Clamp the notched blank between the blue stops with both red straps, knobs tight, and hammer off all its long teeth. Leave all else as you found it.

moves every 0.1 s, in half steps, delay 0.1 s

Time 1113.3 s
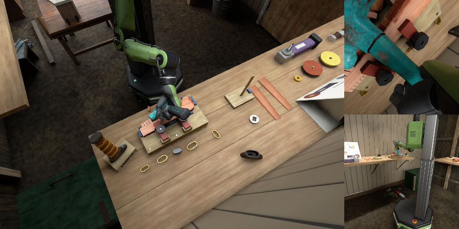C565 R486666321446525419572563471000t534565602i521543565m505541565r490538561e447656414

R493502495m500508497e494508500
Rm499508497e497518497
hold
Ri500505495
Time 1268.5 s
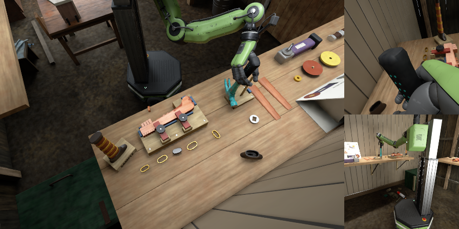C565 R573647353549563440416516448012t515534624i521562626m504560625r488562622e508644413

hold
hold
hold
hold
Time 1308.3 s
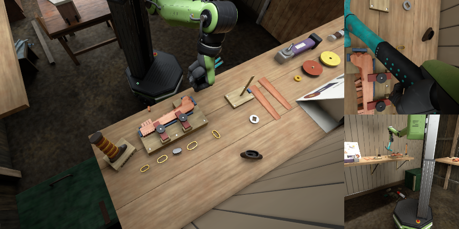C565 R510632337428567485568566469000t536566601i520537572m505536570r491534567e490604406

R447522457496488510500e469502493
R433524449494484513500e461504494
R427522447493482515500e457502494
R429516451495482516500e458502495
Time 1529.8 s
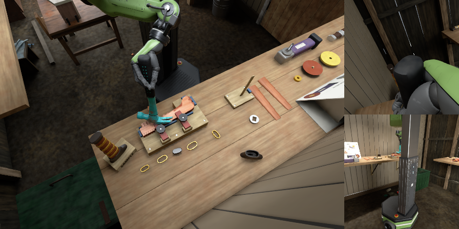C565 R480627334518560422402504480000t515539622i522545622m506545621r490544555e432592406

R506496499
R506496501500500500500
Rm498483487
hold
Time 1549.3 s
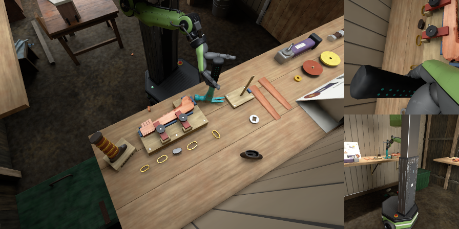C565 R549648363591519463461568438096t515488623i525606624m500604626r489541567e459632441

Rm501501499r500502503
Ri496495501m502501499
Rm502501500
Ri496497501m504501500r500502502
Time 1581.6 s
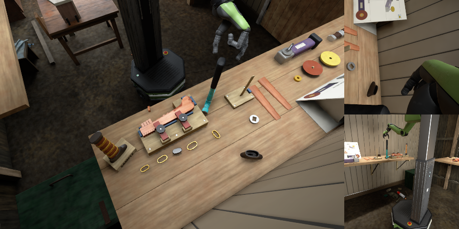C565 R544619360480583447594500465039t515510624i515584625m506544574r490540566e482603440

R500492518470474508500
R502488523464470509500
R503486525460468508500
R505488527455470509500
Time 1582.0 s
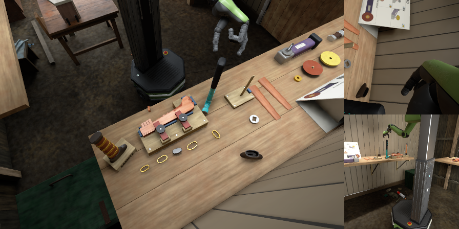C565 R544616362488568427599499483039t515510624i515584625m506544574r490540566e477611447

R505490527455470509500
R503490527455474511500
R503490527453476511500
R502490529453478511500
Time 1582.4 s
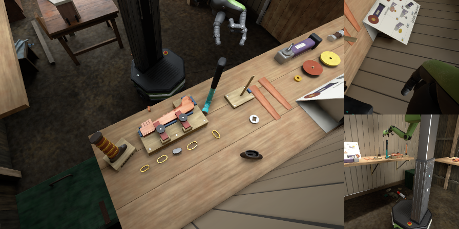C565 R545613367499544410600504501039t515510624i515584625m506544574r490540566e473617453

R503490527462484509500
R502492523472488507500
R502494513485494503500
R501500504
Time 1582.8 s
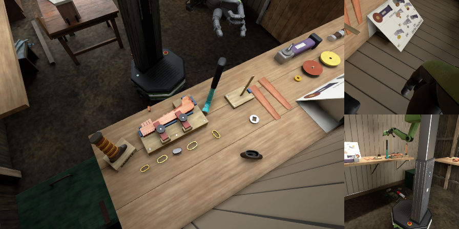C565 R546610373510516402598513512039t515510624i515584625m506544574r490540566e468622461

hold
R500500500500500500500
Rt500501500
Rt516509501i500510499m500500505r500500502
Rt541529494i503529494m498510532r500499516
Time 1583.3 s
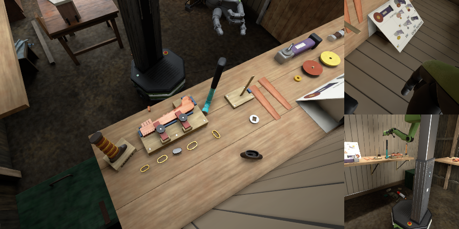C565 R546610373510515402598513512038t516510624i515584625m506544574r490540566e468622461

Rt552552478i506543485m497553551r497525547
Rt536567461i509546474m498597528r494576546
Rt495568455i508526483m500596492r493597515
Rt484545468r496573486
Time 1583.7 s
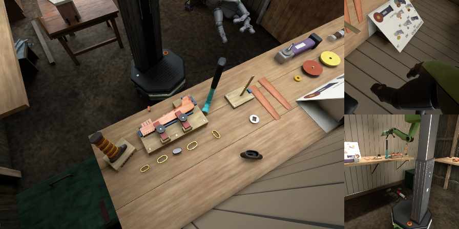C565 R546610373510515402598513512040t574572596i523635605m503619625r485590621e468622461

Rt490517486i503505495m501513489r499534480
Rt498503498i501496502m501496503r500511490
Rt502497502i499473512m501477513r501494504
Rt504496504i497451510m500455512r502467514
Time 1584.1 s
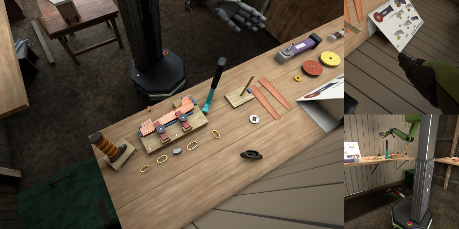C565 R546610373510515402598513512024t560602575i526636603m505646609r483643600e468622461

Rt504495504i497454500m500446501r503448509
Rt504495503i499470492m500460492r503452498
Rt502497502r502472494
hold
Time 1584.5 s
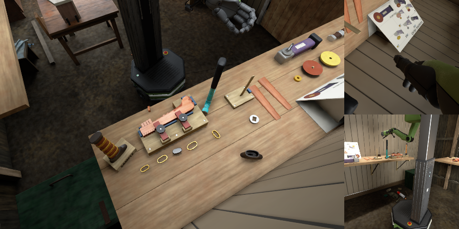C565 R546610373510515402598513512000t564597579i523583606m505586613r486586609e468622461

Rr500495498
Ri499488494m500488494r501486492
Ri499481487m500480486r501480485
Rt499500500i500495497m500494496r500494496
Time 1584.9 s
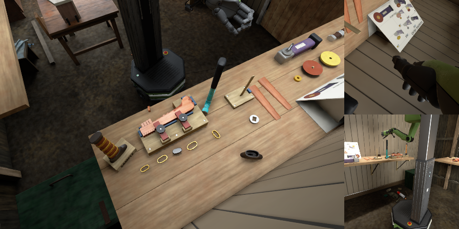C565 R546610373510515402598513512000t565596580i523573601m505576607r488571602e468622461

Rt498501500i500496497m500496497r500496497
Rt496502499i500496496m500495496r500496497
Rt496502499i500494496m500494495r500495496
Rt496502499i500494495m500494494r500495495
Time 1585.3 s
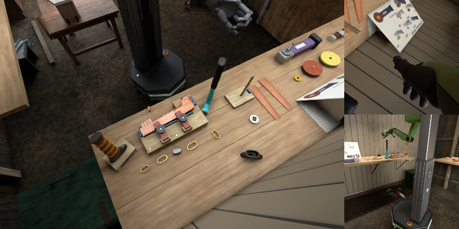C565 R546610373510515402598513512000t562597579i523564594m505566599r488562595e468622461

Rt496502499i500495495m500494494r500495495
Rt496502499
Rt496501499i500497496m500497496r500497497
Rt507497501i500500499m500499499r500499497
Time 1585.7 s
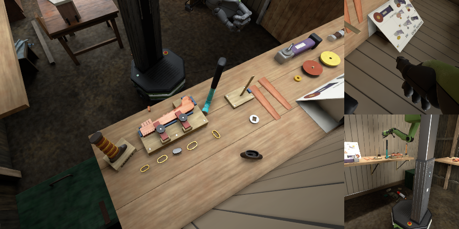C565 R546610373510515402598513512000t557599578i523558588m505559593r488556590e468622461

Rr500499498
hold
hold
Ri500494490m500494488r500494489
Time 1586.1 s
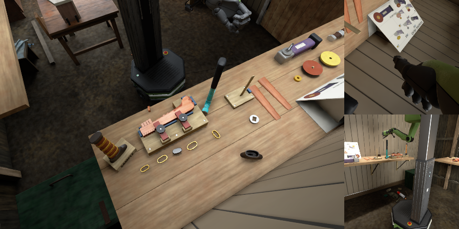C565 R546610373510515402598513512000t564596579i523558588m505559592r488555587e468622461

hold
Ri500494489m500494488r500495489
Ri500495489m500494488r500495488
Ri499500500m501500500r501500500
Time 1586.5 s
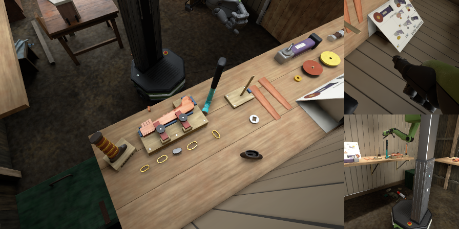C565 R546610373510515402598513512000t564596579i523551575m505552578r488549574e468622461

Rt499500500i500500499m500500499r500500499
Rt497501500i500500499m500500499r500500499
Rt496502500i501500498m500500498r499500498
Rt495502499i500500497m500500497r500500498
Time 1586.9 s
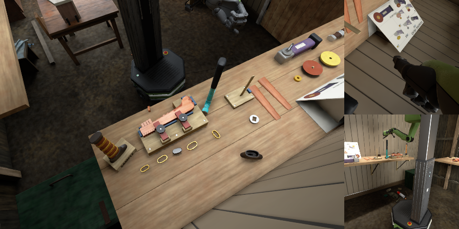C565 R546610373510515402598513512000t562597579i522550572m505550575r488547571e468622461

Rt495502499i500500497m500500496r500500497
Ri500500497
Rt497501499i500500496m500500496r500500496
Rt497501499i500500496m500500496r500500497
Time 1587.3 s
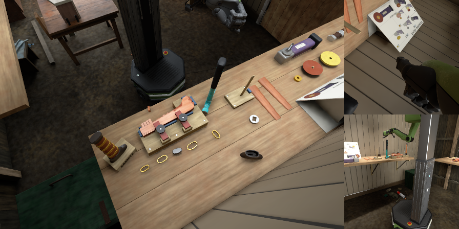C565 R546610373510515402598513512000t557599578i522550569m505550570r488547568e468622461

Ri500500496m500500496r500500497
Ri500500497m500500496r500500497
Ri501500497m500500496r500500497
Ri501501497m500501496r500500497
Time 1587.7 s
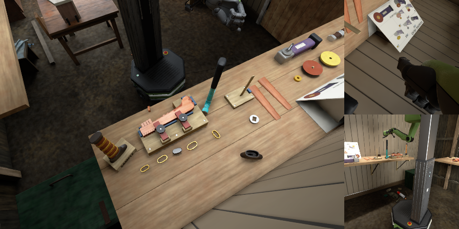C565 R546610373510515402598513512000t554600578i523551564m505550565r488547563e468622461

Rt501500500i500500501m500500501r500500502
Rt505498501i499502519m500503521r500503521
Rt509497502i499516536m500519540r500518538
Rt509496502i500529536m499533540r499527536
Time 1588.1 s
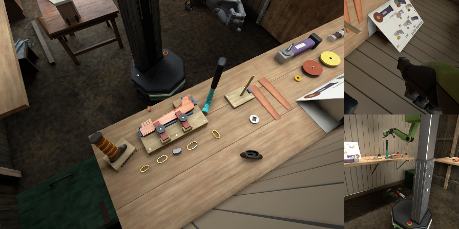C565 R546610373510515402598513512000t557599578i522549575m506550578r488547576e468622461

Ri501527521r499527521
Rm500517508
Ri501506502m500507502r499507502
Rm500503501
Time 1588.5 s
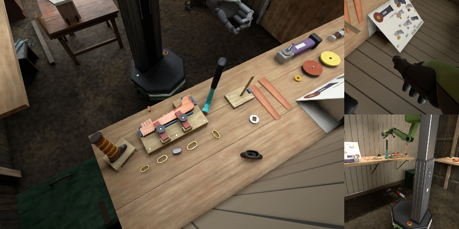C565 R546610373510515402598513512000t565596580i523578604m505582611r487576605e468622461

hold
hold
R500502500
R500508500e500508500
R500518500e500518500
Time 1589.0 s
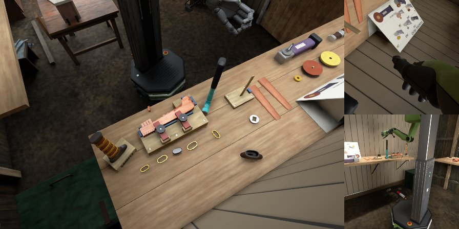C565 R546610373510515402598513512000t565595580i523580605m505584611r486578606e468622461

R500528500e500528500
R500536500e500536500
R500544500e500542502
R500552500e500544502
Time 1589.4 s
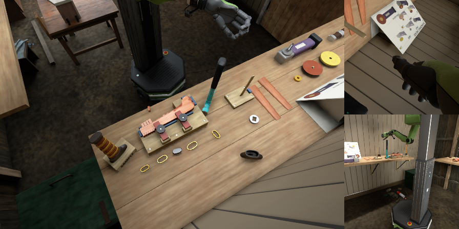C565 R546618373510515402598513512000t565595580i523580605m505584611r486578606e468629461

R502552500e499544504
R502546502e500544502
R500542502e500544500
R500542500e500544500
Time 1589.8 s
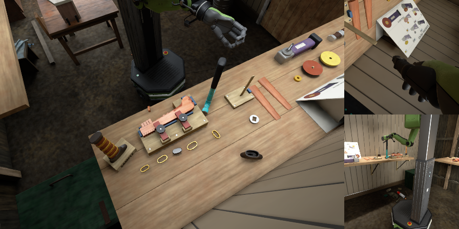C565 R546628373511515402598513513000t565595580i523580605m505584611r486578606e467639462

R500544500e500544500
R500544500e500544500
R500544500e500544500
R500542500e500544500
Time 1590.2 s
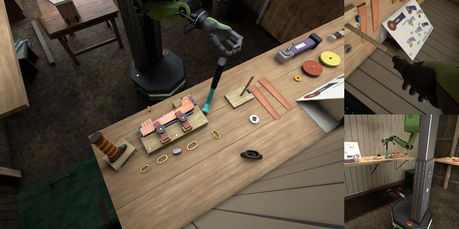C565 R546637373511515402598513513000t565595580i523580605m505584611r486578606e467648462

R500542500e500544500
R500544500e500544500
R500544500e500544500
R502544500e500544500
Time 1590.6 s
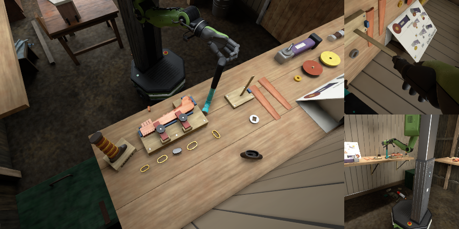C565 R546647373510515402598513513000t565595580i523580605m505584611r486578606e467657462

R502544500e500544500
R500544502e500544500
R500544502e500544500
R500542500e500544500
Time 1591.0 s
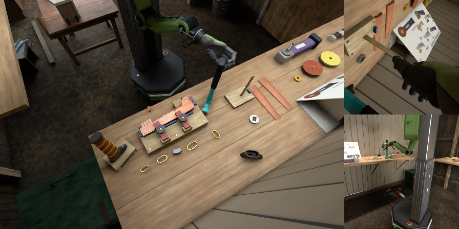C565 R546656373511515402598513513000t565595580i523580605m505584611r486578606e467666462

R500544500e500544500
R500544500e500544500
R500542500e500544500
R500540500e500544500
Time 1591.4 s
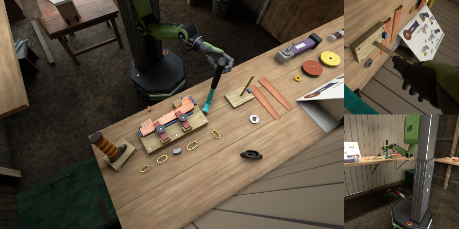C565 R546665373510515402598513513000t565595580i523580605m505584611r486578606e467676462

R500542500e500544500
R500542500e500544500
R502536500e502542498
R502524500e502534498
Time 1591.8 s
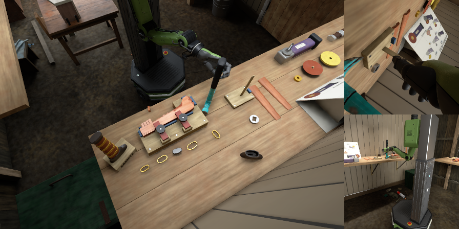C565 R546674373510515402598513512000t565595580i523580605m505584611r486578606e468685461

R500514500e502520498
hold
hold
hold
Rt503497502i499501502
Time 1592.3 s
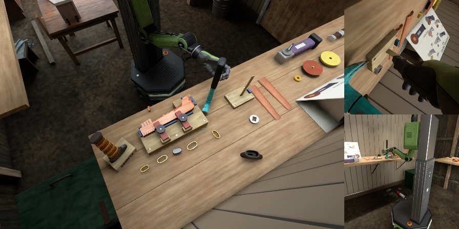C565 R546675373510515402598513512000t565595580i523580605m505584611r486578606e468687461

Rt511477516i499507512m500503504r500502502
Rt505446534i498516518m500510509r501509509
Rt475420541i498521515m500516512r501519514
Rt446420528i499515506m499515509r501522512
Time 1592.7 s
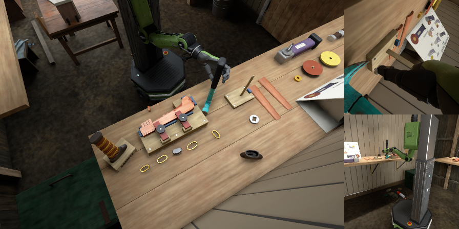C565 R546675373510515402598513512038t569544614i522599624m505595621r487589616e468687461

Rt452446510r500518506
Rt473471498i500501499m500505501r500509501
Rt488488497
Rt492495498m500502500
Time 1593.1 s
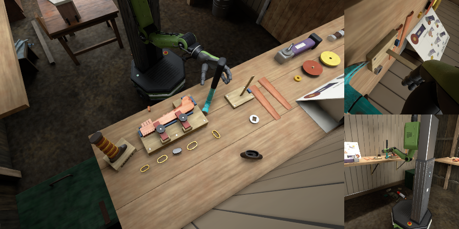C565 R546675373510515402598513512096t520489624i521602625m504605625r487607622e468687461

hold
R498506487
R492514468498504500500t499500500
R488522449496506497500
